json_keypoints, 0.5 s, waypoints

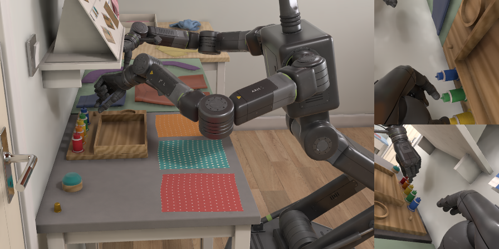R 641 -259 909, 27 50 -82, 39 72 57, 96, tips 15 -12 123, 21 106 124, 4 106 125, -13 107 122, -28 104 102. L 694 52 884, 69 21 -69, -30 95 0, 18, tips 15 -24 124, 15 -70 126, 6 -44 74, -10 -40 66, -21 -39 59. Base. Camera 580 1683 1478, -9 -92 -38, -99 10 0
{"right": {"points": [608.2, -319.7, 1007.8, 618.2, -300.9, 876.2, 663.9, -217.5, 942.7], "thumb": [15.0, -12.1, 123.1], "index": [21.1, 105.7, 124.2], "middle": [4.0, 106.3, 125.3], "ring": [-12.5, 106.7, 121.6], "little": [-28.2, 104.4, 102.2]}, "left": {"points": [611.2, 26.0, 967.0, 687.8, 69.8, 883.6, 699.3, 33.5, 883.7], "thumb": [14.9, -23.9, 124.3], "index": [15.1, -70.1, 125.6], "middle": [6.4, -43.8, 74.5], "ring": [-10.0, -40.4, 66.3], "little": [-21.5, -38.9, 59.3]}, "base": [0.0, 0.0, 0.000]}

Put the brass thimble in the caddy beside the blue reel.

{"right": {"points": [608.1, -319.4, 1007.9, 618.1, -300.9, 876.3, 663.8, -217.4, 942.6], "thumb": [14.9, -12.0, 123.1]}, "left": {"points": [612.0, 215.9, 967.1, 680.0, 273.2, 884.3, 697.8, 239.2, 884.3], "thumb": [15.1, -23.8, 124.3], "index": [14.9, -69.9, 125.5], "middle": [6.3, -44.0, 74.7], "ring": [-10.0, -40.3, 66.0], "little": [-21.2, -38.9, 59.3]}}
